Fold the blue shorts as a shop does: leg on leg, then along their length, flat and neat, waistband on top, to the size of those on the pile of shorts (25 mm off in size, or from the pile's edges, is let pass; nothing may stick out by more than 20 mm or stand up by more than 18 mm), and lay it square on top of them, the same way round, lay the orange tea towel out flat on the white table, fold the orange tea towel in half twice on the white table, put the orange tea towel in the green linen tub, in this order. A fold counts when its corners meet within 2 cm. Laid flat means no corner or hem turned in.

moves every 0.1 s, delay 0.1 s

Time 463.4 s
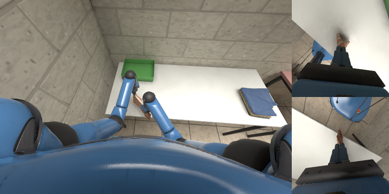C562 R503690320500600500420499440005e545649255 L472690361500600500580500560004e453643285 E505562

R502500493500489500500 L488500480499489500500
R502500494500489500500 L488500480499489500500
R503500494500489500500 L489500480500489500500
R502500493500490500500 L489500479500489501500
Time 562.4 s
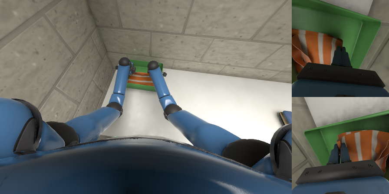C562 R516673400510588546482547413010e535630297 L469673408509588546518453586004e452635303 E505562

R503511514 L503511514
R502509513 L502509513
R502508510 L502507510
R502505507 L501505507
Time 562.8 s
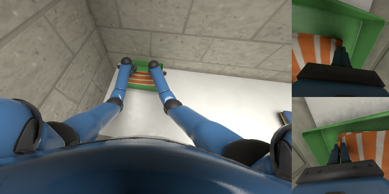C562 R517678406510588546482547414010e534625303 L471678414509588546518453586004e453630308 E505562

R501502504 L501503504
L500500501
hold
hold
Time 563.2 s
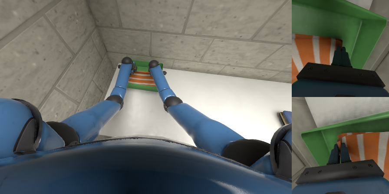C562 R518680409510588546482547414010e534623305 L471680417509588546518453586004e454629310 E505562

hold
hold
L500500501
hold
hold
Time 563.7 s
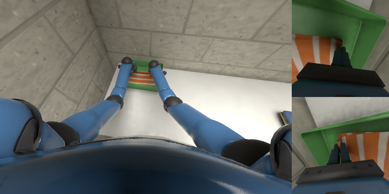C562 R518680409510588546482547414010e534623305 L471680417509588546518453586004e454628310 E505562

L500499500
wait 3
R500502501 L500502501500501499500
R500504503 L501504502
R500504504 L501505503
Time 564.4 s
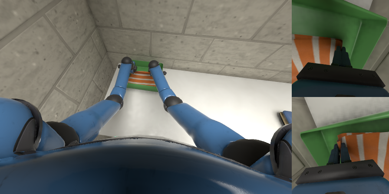C562 R518681409510588546482547414010e534623305 L471680417510588546518453586004e454628311 E505562

R500504504 L501504504
R500504504 L501504504
R501504503 L501504503
L500503501
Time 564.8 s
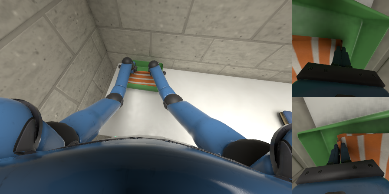C562 R518683411510588546482547414010e534620307 L471683419510588546518453586004e454627313 E505562

R500500500
hold
hold
R500500501500501500509 L500499501500500500510
R500499502500501500512 L501498503500500501517
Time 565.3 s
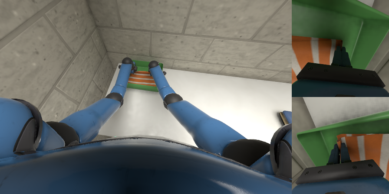C562 R518683411510588546482547414010e534620308 L471683419510588546518453586004e454626313 E505562

R500498503 L501497504
R501498504500500500520 L502497505500500500525
R502497504 L501497504
R501497503500500500521 L501497504500500500505
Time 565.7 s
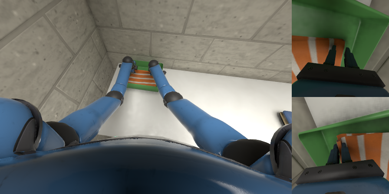C562 R518683413510588546481547414020e534618309 L472682421510588546519453586029e454624315 E505562

R500498503 L501497503
R500498502 L501498502
R501499501 L500499501
hold
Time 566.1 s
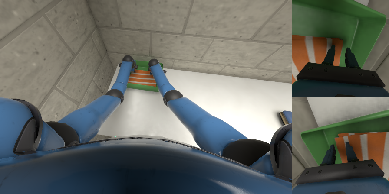C562 R518682414510588546481547414034e534616311 L472681422510588546519453586034e455623317 E505562

hold
hold
R500490499 L499491498
R500480498500499500504 L499482497500500500504
R499473495 L499475494
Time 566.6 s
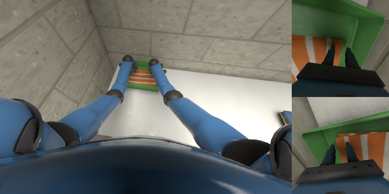C562 R518680414510588546481547414034e534617310 L472680422510588546519453586034e455623316 E505562

R499469491499500500511 L498470489500500500511
R497469485 L497469484499500500500
R496471479499500500505 L496471479498500500509
R495475476 L496474476
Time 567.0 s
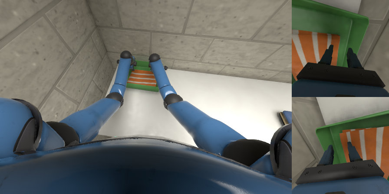C562 R518667410509589545481546413045e534621307 L471667418510589546519453587045e454627313 E505562

R495478474498500500500 L496478474498500500500
R495481472497500500500 L495482472
R495484470497500500500 L494484471497500501500
R494488470497500500500 L495487471497500501500
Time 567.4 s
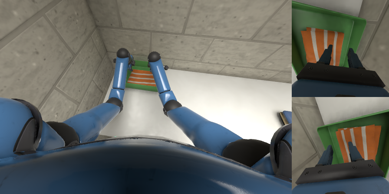C562 R516657399509590543481544412050e534627300 L469657406510589544519455587050e453632306 E505562

R494490473 L496490472497500500500
R496493477498500500500 L496494476
R497497482 L496496483498500501500
R498499491 L498499491
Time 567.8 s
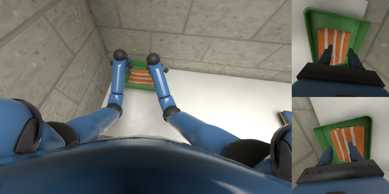C562 R514652387509591541481542411050e534632294 L467652394509591541519458589050e452636300 E505562

R500500497499500500500 L500500497
R500500500
hold
R500500501500500500493 L501500501500500499494
